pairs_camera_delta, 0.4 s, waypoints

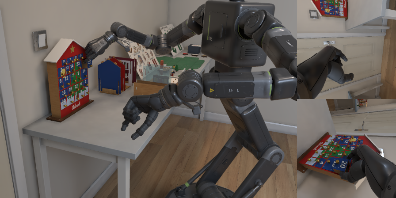R -306 -195 1462, -68 57 47, -33 34 -88, 24, tips 15 19 124, 14 72 125, 6 45 63, -10 42 56, -22 42 51. L -55 94 841, -60 79 -13, 57 31 -76, 28, tips 15 -17 124, 15 -76 125, 6 -44 74, -10 -40 66, -22 -39 59. Base. Camera 587, 3 -93 -35

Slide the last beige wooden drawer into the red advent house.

R: position x=-8 y=-1 z=+3 rotation rx=+0.0 ry=-0.1 rz=+0.0 grip=+1 thumb thumb_x=+0 thumb_y=-1 thumb_z=+0 index index_x=+0 index_y=+1 index_z=+0 middle middle_x=+0 middle_y=+0 middle_z=+0 ring ring_x=+0 ring_y=-1 ring_z=+0 little little_x=+0 little_y=+0 little_z=+0 | L: position x=+0 y=+0 z=+0 grip=+1 thumb thumb_x=+0 thumb_y=+1 thumb_z=+0 index index_x=+0 index_y=+0 index_z=+0 middle middle_x=+0 middle_y=+0 middle_z=+0 ring ring_x=+0 ring_y=+0 ring_z=+0 little little_x=+0 little_y=+0 little_z=+0 | base forward=+0 left=+0 turn_left=+0.0
